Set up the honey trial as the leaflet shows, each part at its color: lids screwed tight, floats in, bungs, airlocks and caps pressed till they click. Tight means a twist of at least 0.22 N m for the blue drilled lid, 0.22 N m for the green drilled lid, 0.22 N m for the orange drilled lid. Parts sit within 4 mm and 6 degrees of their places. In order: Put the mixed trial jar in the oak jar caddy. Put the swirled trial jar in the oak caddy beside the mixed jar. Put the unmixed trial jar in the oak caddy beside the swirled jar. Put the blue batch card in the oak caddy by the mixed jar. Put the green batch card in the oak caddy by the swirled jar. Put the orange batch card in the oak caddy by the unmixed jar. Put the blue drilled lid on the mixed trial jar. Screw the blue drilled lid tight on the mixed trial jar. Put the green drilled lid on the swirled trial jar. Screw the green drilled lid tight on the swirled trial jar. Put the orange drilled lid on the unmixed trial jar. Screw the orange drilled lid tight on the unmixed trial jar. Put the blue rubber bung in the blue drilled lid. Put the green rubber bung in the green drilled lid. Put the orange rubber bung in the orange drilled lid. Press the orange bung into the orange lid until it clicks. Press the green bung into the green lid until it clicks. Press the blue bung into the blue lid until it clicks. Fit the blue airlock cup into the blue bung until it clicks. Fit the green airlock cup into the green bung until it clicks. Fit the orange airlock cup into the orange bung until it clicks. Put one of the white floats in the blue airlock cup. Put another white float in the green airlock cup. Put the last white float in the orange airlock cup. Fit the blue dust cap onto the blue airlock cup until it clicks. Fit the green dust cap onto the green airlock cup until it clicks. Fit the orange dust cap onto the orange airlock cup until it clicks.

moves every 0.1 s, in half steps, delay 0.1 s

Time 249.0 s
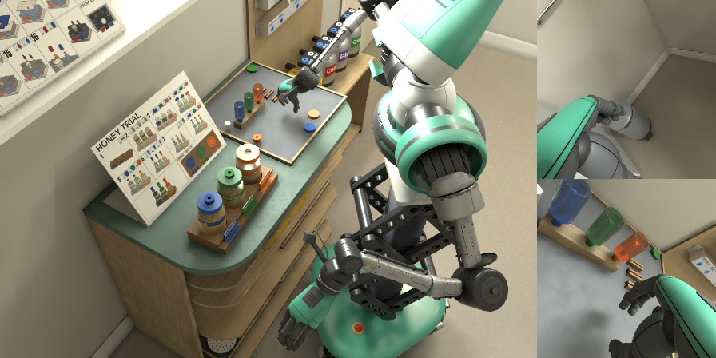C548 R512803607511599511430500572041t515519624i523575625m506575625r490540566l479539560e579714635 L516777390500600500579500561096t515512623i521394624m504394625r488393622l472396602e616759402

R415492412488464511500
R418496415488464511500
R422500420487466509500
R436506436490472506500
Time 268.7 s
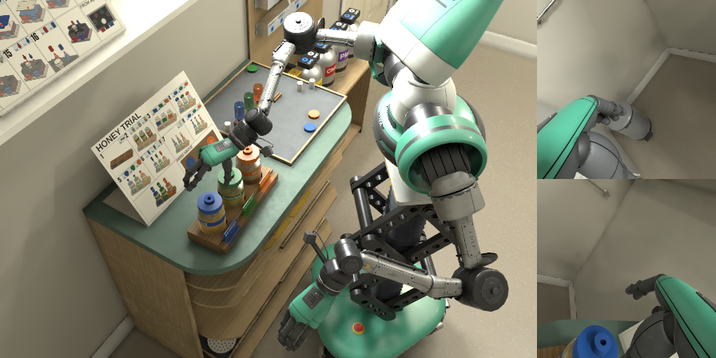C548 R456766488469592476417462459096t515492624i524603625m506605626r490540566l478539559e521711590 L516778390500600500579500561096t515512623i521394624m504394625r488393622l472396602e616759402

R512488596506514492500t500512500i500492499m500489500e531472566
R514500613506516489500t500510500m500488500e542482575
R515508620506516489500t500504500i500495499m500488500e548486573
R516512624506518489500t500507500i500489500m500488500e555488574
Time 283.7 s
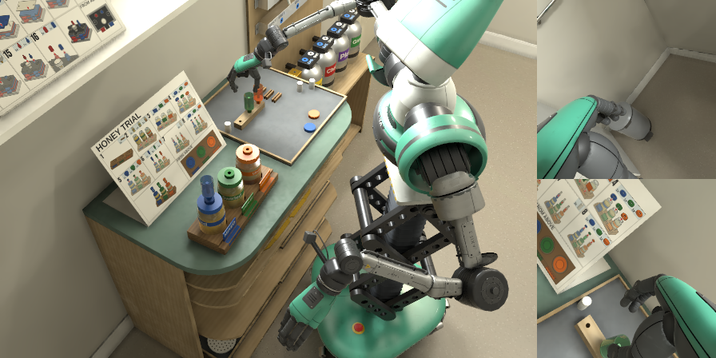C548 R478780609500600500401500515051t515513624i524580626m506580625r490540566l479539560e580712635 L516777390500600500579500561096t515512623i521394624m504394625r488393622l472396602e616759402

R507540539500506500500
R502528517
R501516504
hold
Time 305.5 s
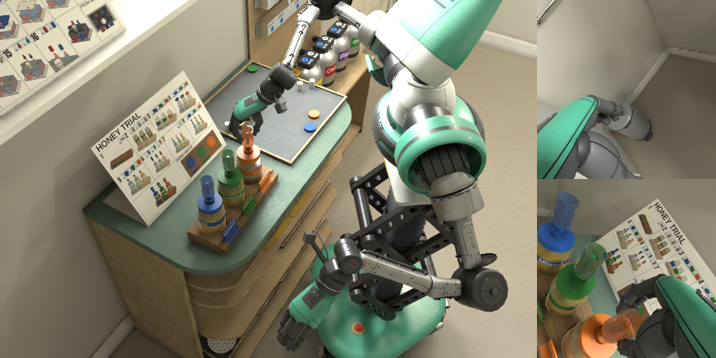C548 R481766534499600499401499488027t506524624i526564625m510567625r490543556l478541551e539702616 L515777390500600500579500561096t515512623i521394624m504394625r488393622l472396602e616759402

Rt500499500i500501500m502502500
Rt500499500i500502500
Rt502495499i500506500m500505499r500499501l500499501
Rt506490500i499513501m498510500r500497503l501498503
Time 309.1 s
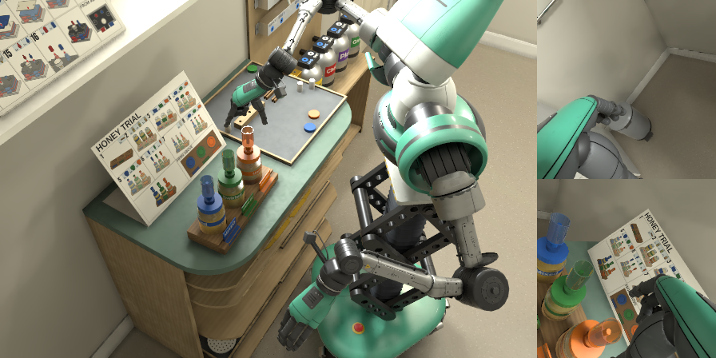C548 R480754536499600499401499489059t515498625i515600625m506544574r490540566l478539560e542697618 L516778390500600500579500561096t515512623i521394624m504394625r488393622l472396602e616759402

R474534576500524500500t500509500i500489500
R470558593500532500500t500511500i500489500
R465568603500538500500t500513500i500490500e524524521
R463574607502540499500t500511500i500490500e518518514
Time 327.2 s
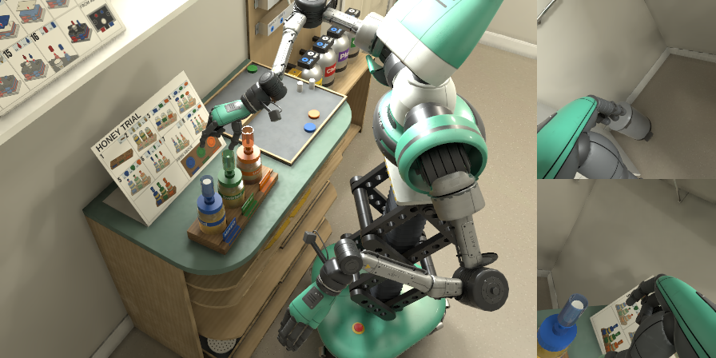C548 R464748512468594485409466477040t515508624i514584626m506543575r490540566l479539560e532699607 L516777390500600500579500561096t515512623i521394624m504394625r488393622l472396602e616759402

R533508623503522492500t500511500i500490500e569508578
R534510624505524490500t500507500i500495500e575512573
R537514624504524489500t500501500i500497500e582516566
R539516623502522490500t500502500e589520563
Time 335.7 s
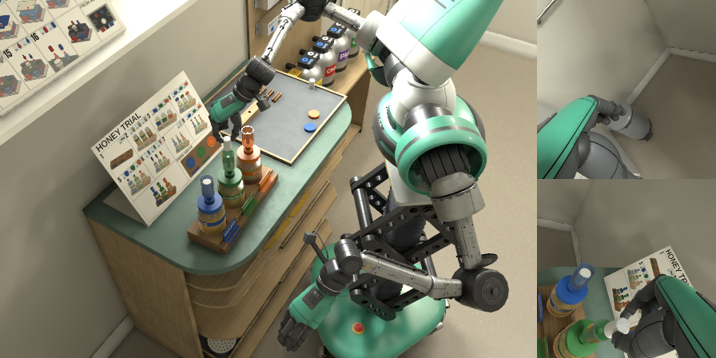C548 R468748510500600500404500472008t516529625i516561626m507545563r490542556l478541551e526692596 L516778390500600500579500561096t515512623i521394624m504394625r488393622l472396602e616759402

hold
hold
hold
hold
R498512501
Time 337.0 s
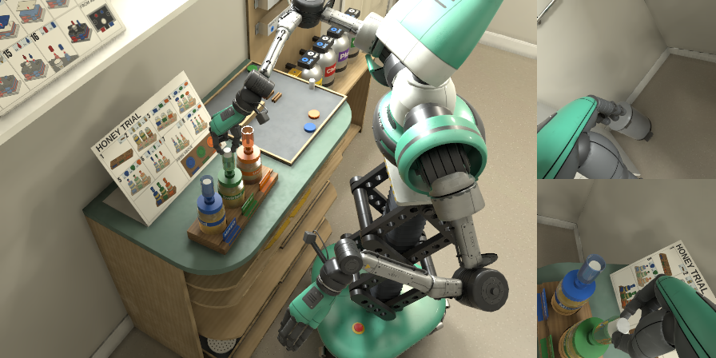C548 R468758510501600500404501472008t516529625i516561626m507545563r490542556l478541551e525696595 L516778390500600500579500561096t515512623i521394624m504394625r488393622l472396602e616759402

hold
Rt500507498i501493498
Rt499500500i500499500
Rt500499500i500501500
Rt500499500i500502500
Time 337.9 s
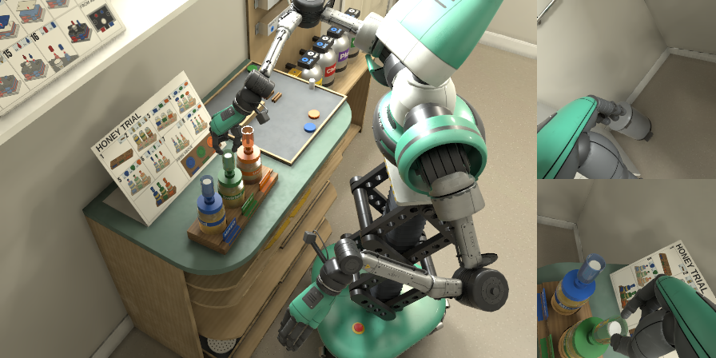C548 R468758510501600500404501472015t516525625i515565626m507545564r490542557l478541551e525696595 L516778390500600500579500561096t515512623i521394624m504394625r488393622l472396602e616759402

Ri500503500m499500505r501497505l501498506
Rm500500503r500499506
Rm500499504l500500503
Rr500501503l500500502
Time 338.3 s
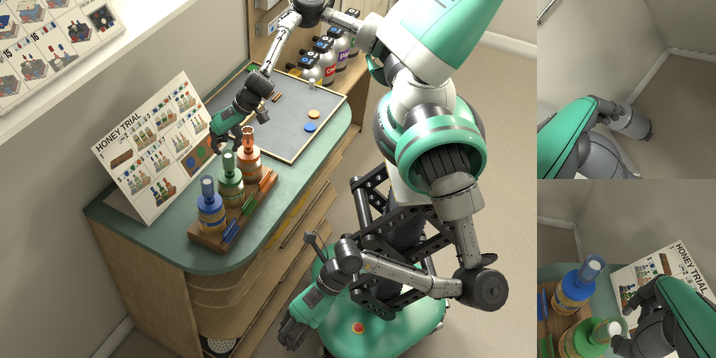C548 R468758510501600500404501472017t515525624i515569626m507544569r490540564l479539557e525696595 L516778390500600500579500561096t515512623i521394624m504394625r488393622l472396602e616759402

Rm500499504r500500502l500500502
hold
Rm500501502r500500501
R501490504t500498500i500502499
R505474514
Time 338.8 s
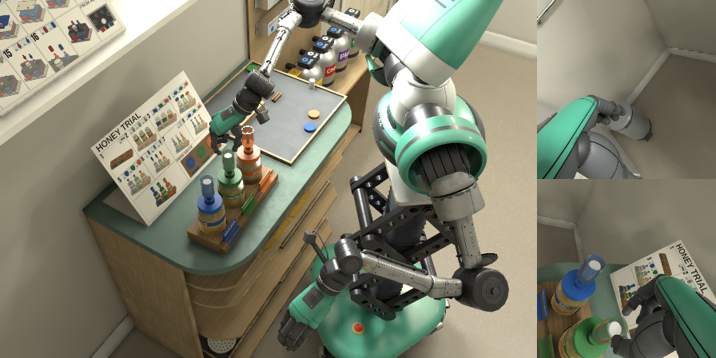C548 R468758510501600500404501472016t515525624i515569626m507543573r490540566l478539559e525696595 L516778390500600500579500561096t515512623i521394624m504394625r488393622l472396602e616759402

R511468540500506500500t500498500i500502500e522482531
R522476571500512500500e537486555
R529486597500518500500e552494571
R536496614500522500500
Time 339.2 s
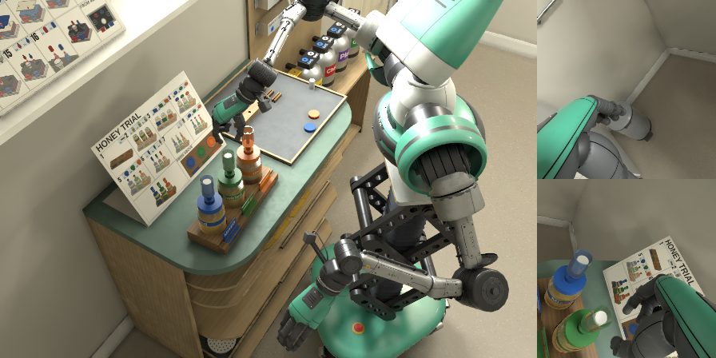C548 R471752521501600500402501478020t515523624i515571626m506544574r490540566l478539559e533693607 L515778390500600500579500561096t515512623i521394624m504394625r488393622l472396602e616759402

R539502623500524500500
R538506626502524499500
R540510625502524499500
R541512623502524499500
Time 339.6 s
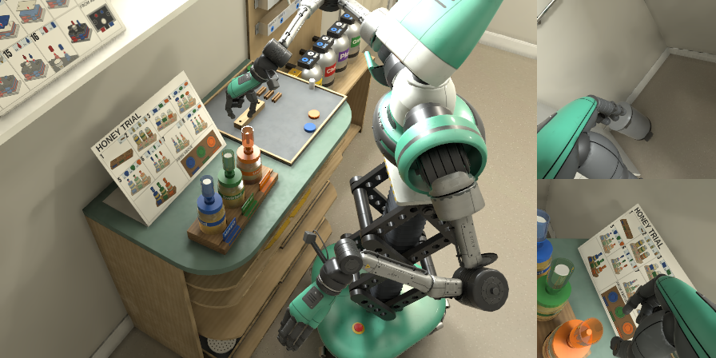C548 R479753548500600499400500496020t515523624i515571626m506544574r490540566l478539559e551699624 L516777390500600500579500561096t515512623i521394624m504394625r488393622l472396602e616759402

R543516622502524499500
R544520621502524499500
R549522619502524499500
R553524618502526499500
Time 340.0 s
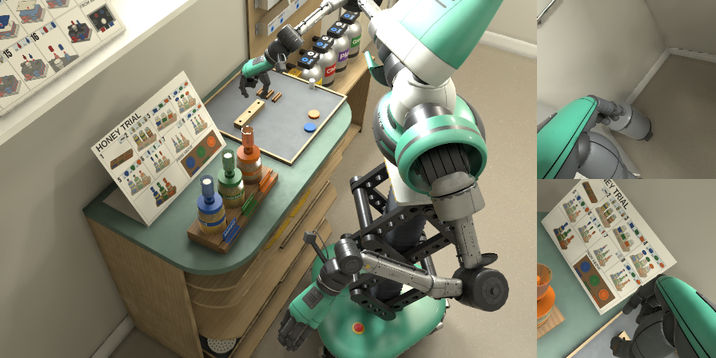C548 R488756574500600499401500514020t515523624i515571626m506544574r490540566l478539559e575709634 L516777390500600500579500561096t515512623i521394624m504394625r488393622l472396602e616759402

R555528614502526499500
R558532612502524499500e615548495
R559536610502524499500
R561538606500524500500
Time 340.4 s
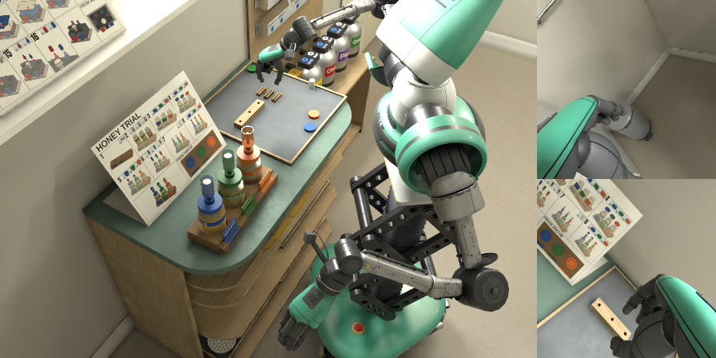C548 R501762599500600499405500532020t515523624i515571626m506544574r490540566l478539559e601719634 L516777390500600500579500561096t515512623i521394624m504394625r488393622l472396602e616759402

R564542606502524499500
R566542602502524499500e595526462
R567546601500524500500
R567550598500524500500
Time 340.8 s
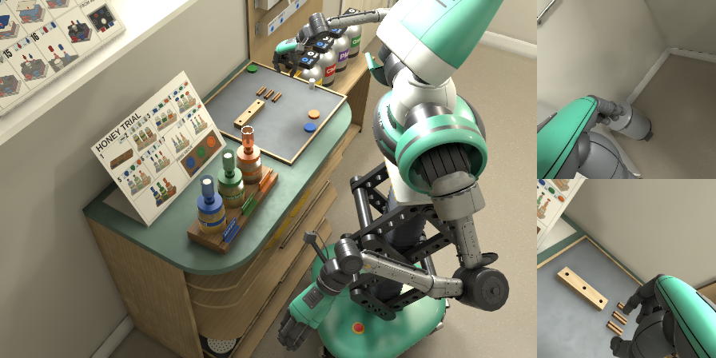C548 R515772621500600499413500549020t515523624i515571626m506544574r490540566l478539559e622724626 L516778390500600500579500561096t515512623i521394624m504394625r488393622l472396602e616759402

R567552598502524499500e562506462
R566556594502524499500e547496469
R562564589500526500500e532476482
R558572585501524502500e513462497
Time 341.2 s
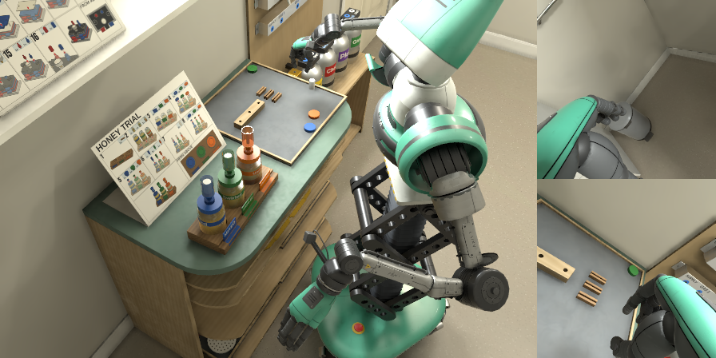C548 R529784642500600499423501564020t515523624i515571626m506544574r490540566l478539559e633722620 L516778390500600500579500561096t515512623i521394624m504394625r488393622l472396602e616759402

R547570568503518500500e497460508
R531564545502512499500e491480511
R515550524
R505530509
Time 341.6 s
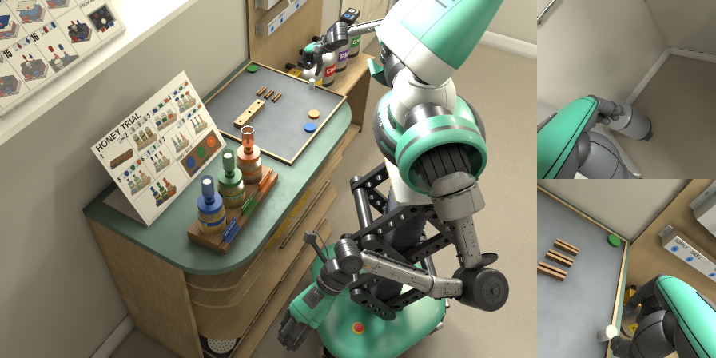C548 R538798655500600500432501573020t515523624i515571626m506544574r490540566l478539559e632717621 L516777390500600500579500561096t515512623i521394624m504394625r488393622l472396602e616759402

R501516502
hold
hold
hold
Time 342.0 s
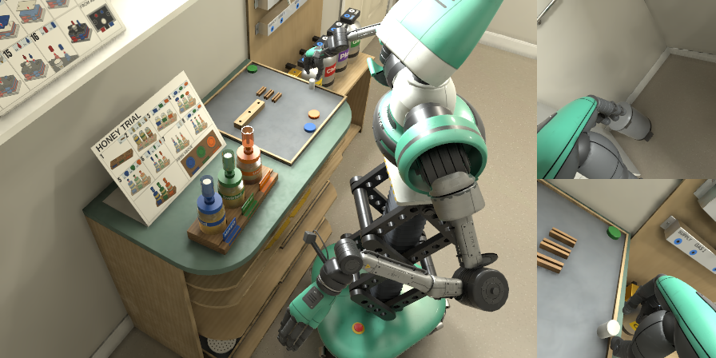C548 R539802656500600500432500573020t515523624i515571626m506544574r490540566l478539559e631718622 L516777390500600500579500561096t515512623i521394624m504394625r488393622l472396602e616759402

hold
R500512500
R500526500
R497532500
R498528501
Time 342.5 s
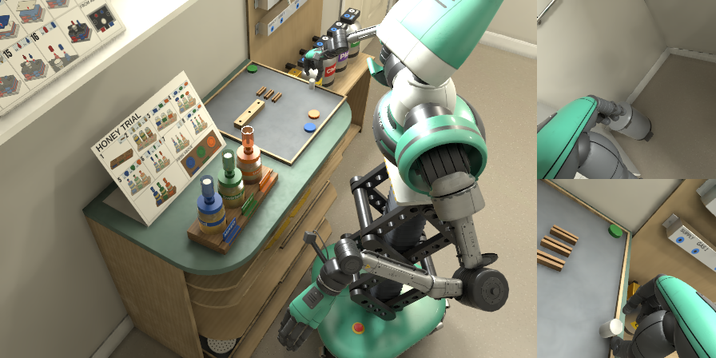C548 R538805656500600500431500573020t515523624i515571626m506544574r490540566l478539559e630720622 L516777390500600500579500561096t515512623i521394624m504394625r488393622l472396602e616759402

R500516500
hold
hold
hold
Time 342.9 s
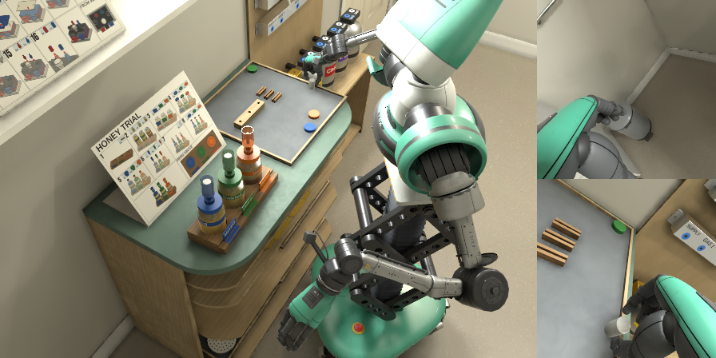C548 R538808656500600500431500573020t515523624i515571626m506544574r490540566l478539559e629721623 L516777390500600500579500561096t515512623i521394624m504394625r488393622l472396602e616759402

Rt500505500i499495500
hold
Ri500494500
Rt500504500i501494500
Ri501494500
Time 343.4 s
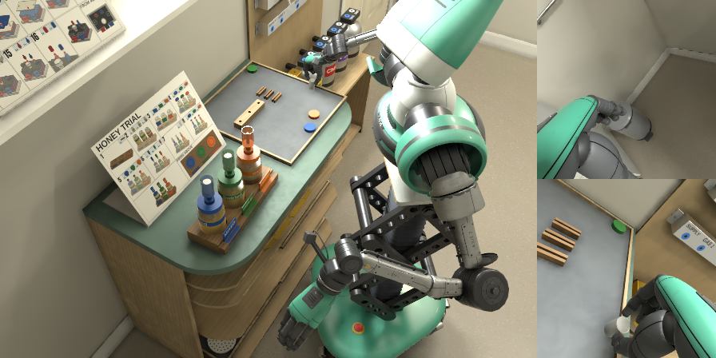C548 R538808656500600500431500573012t515527624i515566626m506544574r490540566l478539559e629721623 L516777390500600500579500561096t515512623i521394624m504394625r488393622l472396602e616759402

Rt500503500i500494500
Rt500501500i500497499
Rt501506499i501493498m500500499r500500499l501500499
Rt501511497i502490496m500500497r500500497l501500497
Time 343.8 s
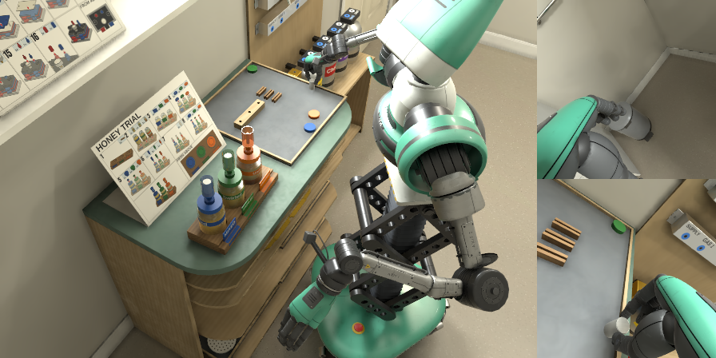C548 R538808656500600500431500573010t515528625i515562626m506544574r490540566l478539559e629721623 L516777390500600500579500561096t515512623i521394624m504394625r488393622l472396602e616759402

Rt501512497i502490497
Rt501513497i502489497m500500497r500500497
Rm500500497r500500497l500500498
Rm500500497l501500498
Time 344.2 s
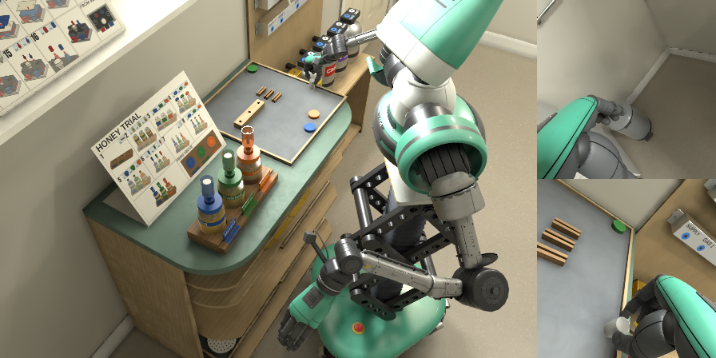C548 R538808656500600500432500573008t515530624i516562626m507544571r490540562l479540556e629721623 L516777390500600500579500561096t515512623i521394624m504394625r488393622l472396602e616759402

Rt501511497i501488496m500500497r500500497l501501498
Rm500500497r500500497l500501498
R497486497
R493460492m500500497r500501497l500500498
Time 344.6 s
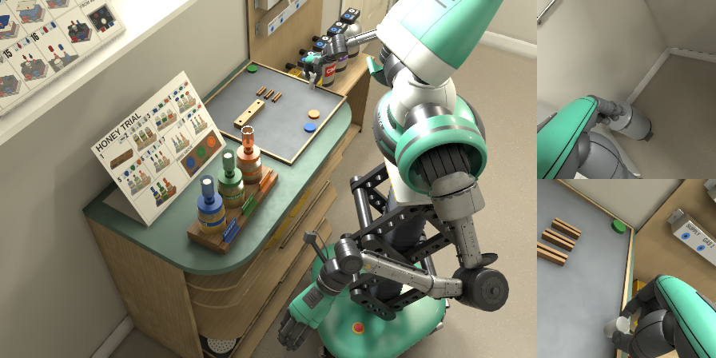C548 R538808656500600500432500573008t515530624i516561626m507544567r490540559l479540553e629720623 L516777390500600500579500561096t515512623i521394624m504394625r488393622l472396602e616759402

R484440479500496500500e512484495
R470430457500490500500m500500497l500501498
R456430440500484500500
R449440430500480500500m500501498r499501499
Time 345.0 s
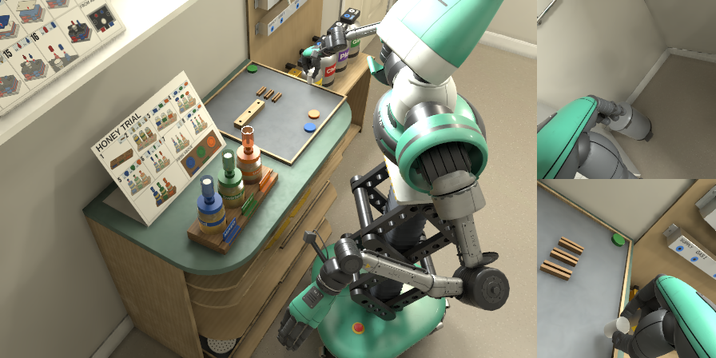C548 R534795649500600500428500569008t515530624i515561626m507544564r490541557l478541551e630716623 L516777390500600500579500561096t515512623i521394624m504394625r488393622l472396602e616758402

R445446426500480500500
R444452424500480500500e470502518
R443454423497480500500
R443456423497480500500
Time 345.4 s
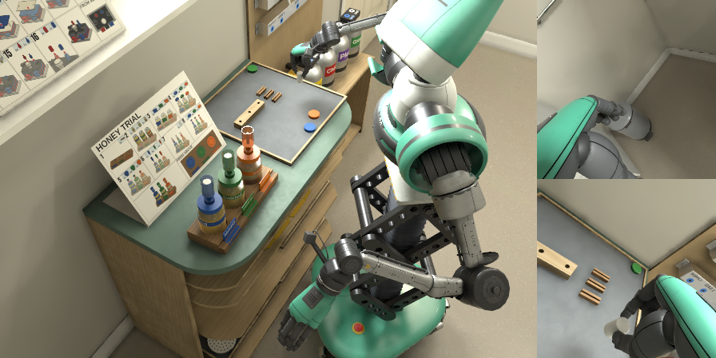C548 R522784633500600500418500558008t515530624i515561626m507545562r490542556l478542551e624715627 L516778390500600500579500561096t515512623i521394624m504394625r488393622l472396602e616759402

R443458420500480500500
R446462417500480500500
R447460416500480500500e433500524
R449460414498480501500e431500521
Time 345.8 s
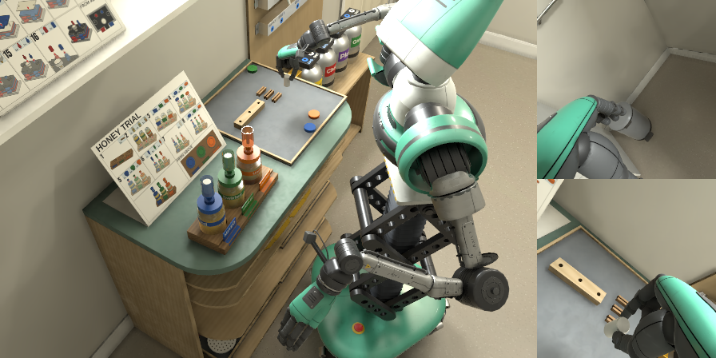C548 R510775615500600500411500545008t515530624i515561626m507545562r490542556l478542551e610715632 L516777390500600500579500561096t515512623i521394624m504394625r488393622l472396602e616759402

R452460415498480501500e424498516
R456462411500480500500e420494515
R458464409500480500500
R461464410500478500500
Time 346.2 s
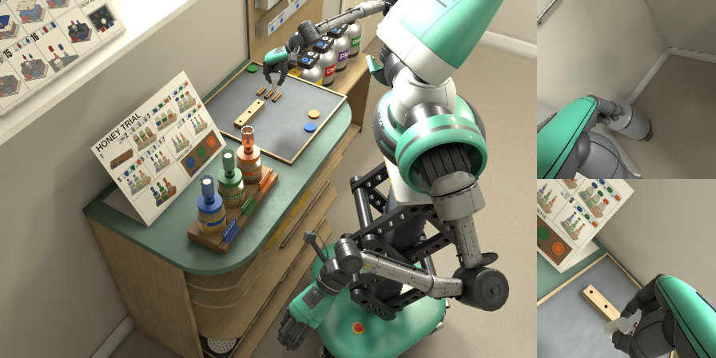C548 R500766596500600500405500531008t515530624i515561626m507545562r490542556l478542551e593713636 L516777390500600500579500561096t515512623i521394624m504394625r488393622l472396602e616759402

R464462407498480501500
R465464406498480501500
R468464406500480500500
R472464405500480500500
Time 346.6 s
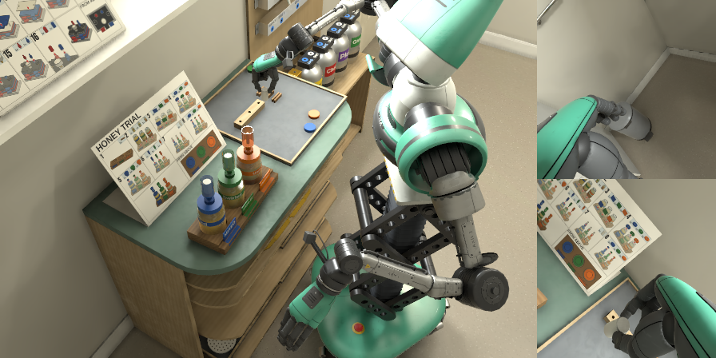C548 R492758576500600500401500516008t515530624i515561626m507545562r490542556l478542551e573708634 L516777390500600500579500561096t515512623i521394624m504394625r488393622l472396602e616759402

R472466402500480500500
R472468402500480500500e413470464 Le500500500
R474470403497480500500e418470458
R474472403498480501500e424470452
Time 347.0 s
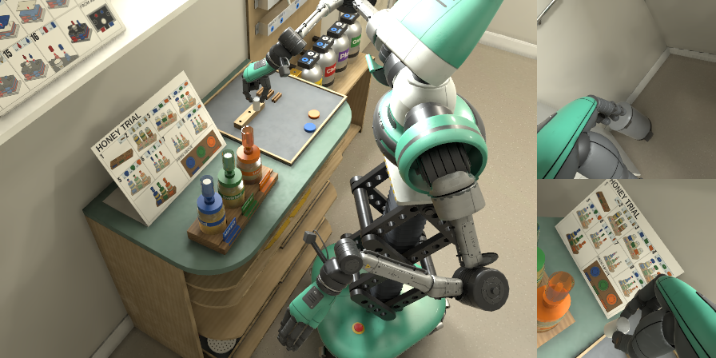C548 R486751555500600501400500501008t515530624i515561626m507545562r490542556l478542551e554702626 L516777390500600500579500561096t515512623i521394624m504394625r488393622l472396602e616759402

R478480411498482501500
R481488426500486500500
R486496448500490500500
R493506471498496501500
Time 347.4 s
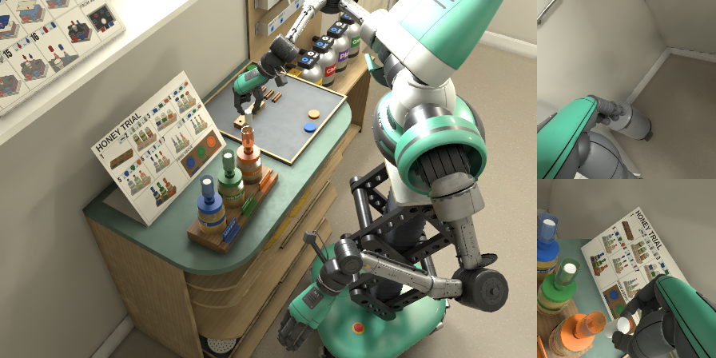C548 R481748537500600501401501489008t515530624i515561626m507545562r490542556l478542551e541699617 L516778390500600500579500561096t515512623i521394624m504394625r488393622l472396602e616759402

R498506489
R500504500
hold
hold
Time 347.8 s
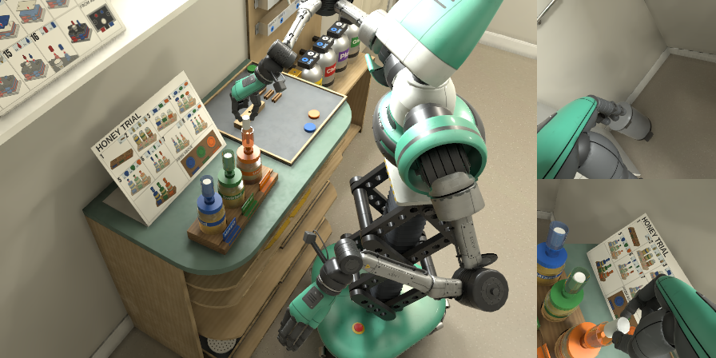C548 R480749534500600500401500488008t515530624i515561626m507545562r490542556l478542551e540699616 L516777390500600500579500561096t515512623i521394624m504394625r488393622l472396602e616759402

hold
R502512499
R504524499
R503528500
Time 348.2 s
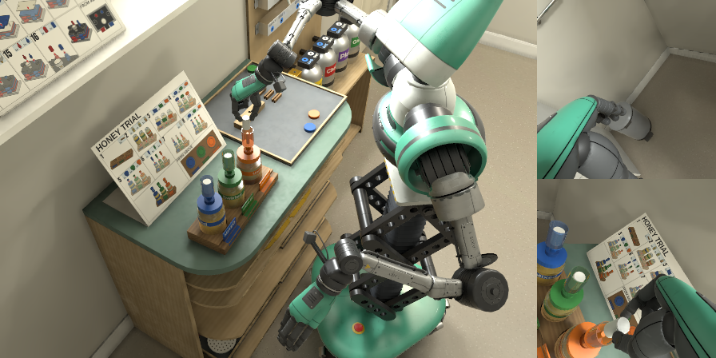C548 R481751534500600500401500488008t515530624i515561626m507545562r490542556l478542551e540700616 L516778390500600500579500561096t515512623i521394624m504394625r488393622l472396602e616759402

R500528500
R500526500
R502522499
R500514500
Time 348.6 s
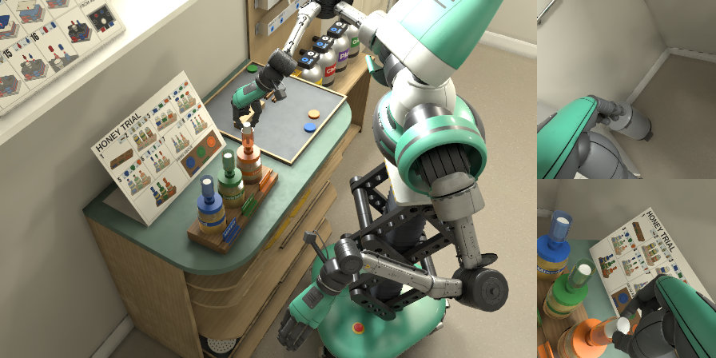C548 R481757534500600500401500488008t515530624i515561626m507545562r490542556l478542551e540702616 L516778390500600500579500561096t515512623i521394624m504394625r488393622l472396602e616759402

hold
hold
hold
Rt500506498i501494498r500501500
Rt500501500i500499500r500500499
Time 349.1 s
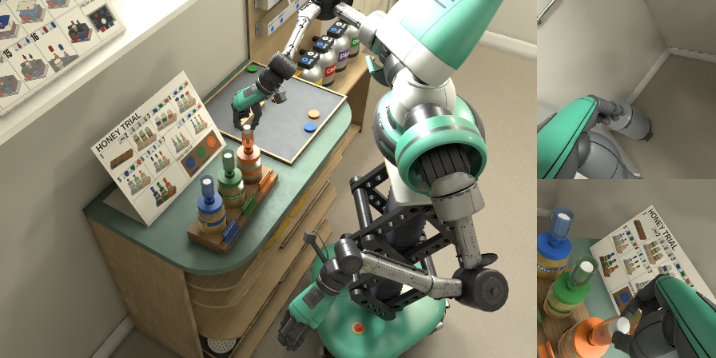C548 R481758534500600500401500488009t515529624i515561625m507545562r490542556l478542551e540703616 L516778390500600500579500561096t515512623i521394624m504394625r488393622l472396602e616759402

Rt500499500i500501500r500499500
Rt500498500i500502500r500499500
Rt500498500i500502500
Rt500497500i500503500r500501500
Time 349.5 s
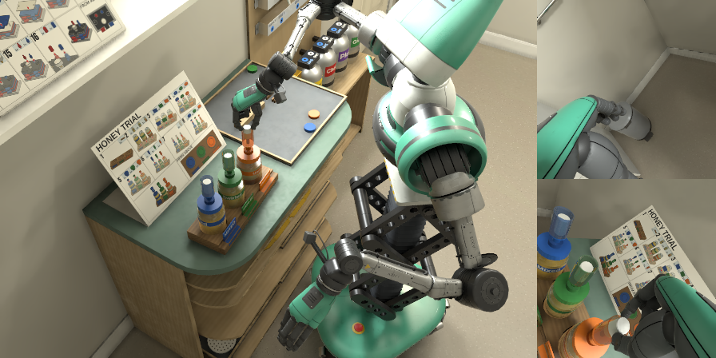C548 R481758534500600500401500488012t515527624i515564626m507545562r490541556l478542551e540703616 L516778390500600500579500561096t515512623i521394624m504394625r488393622l472396602e616759402

Rt500497500i499505500m500499504r500499502l500499503
Rt500499500i500504500r500499506
Rm500500507r500499505l501498506
hold
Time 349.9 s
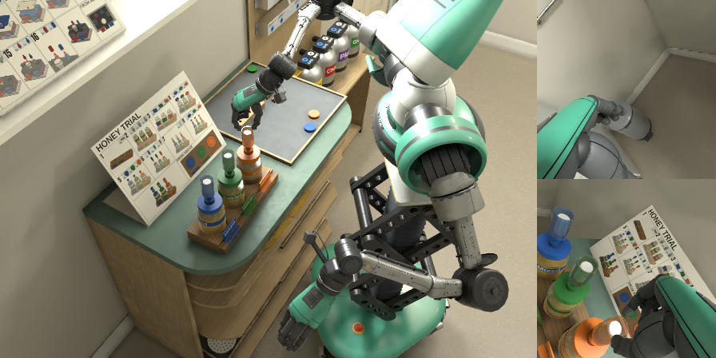C548 R481758534500600500401500488016t515525624i515569626m507544567r490540561l478540554e540703616 L516778390500600500579500561096t515512623i521394624m504394625r488393622l472396602e616759402

Rm500500503r500501504l500500503
Rm499500502l500500502
Rm499500502l500500502
Rr500500502
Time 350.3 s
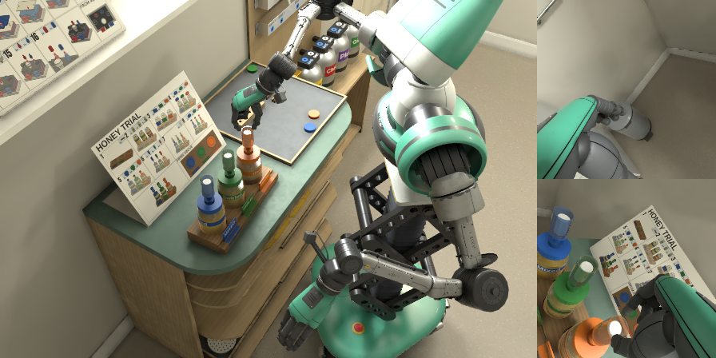C548 R481758534500600500401500488016t515525624i515569626m506544571r490541565l478539559e540703616 L516778390500600500579500561096t515512623i521394624m504394625r488393622l472396602e616759402

Rm500500502
R500494500m500500502r500499501
R499482498
R496474498m500500502
R496476498
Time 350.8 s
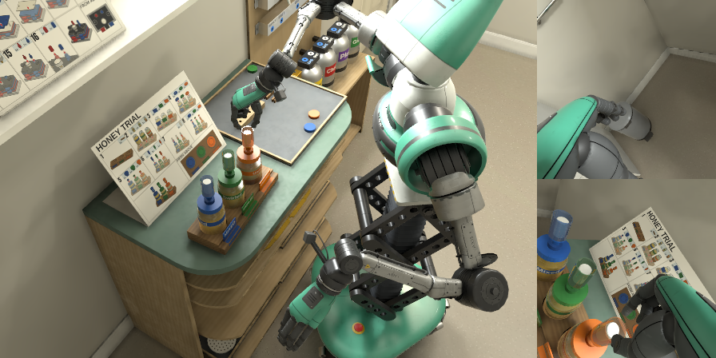C548 R480755534500600500401500488016t515525624i515569626m506544573r490540566l478539559e540702616 L516777390500600500579500561096t515512623i521394624m504394625r488393622l472396602e616759402

R499482498
hold
hold
hold
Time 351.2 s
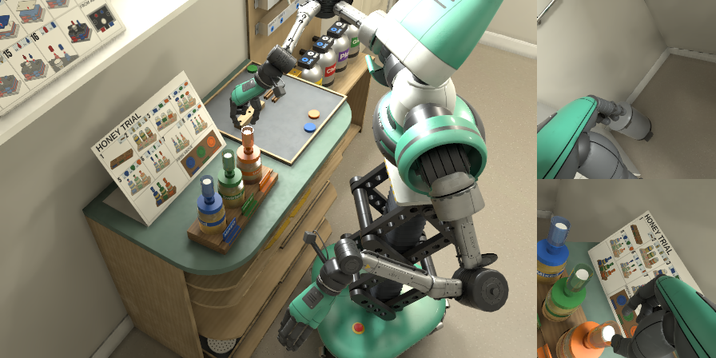C548 R480753534500600500401500488016t515525624i515569626m506544574r490540566l478539559e540701616 L516778390500600500579500561096t515512623i521394624m504394625r488393622l472396602e616759402

Rt500499500i500501500m500500501
Rt500491502i501511502m499501512
Rt500478502i502522502m499511533
Rt500468499i505529499m498539546
Rt500471497i504524497m501559537
Ri506516496m501545517
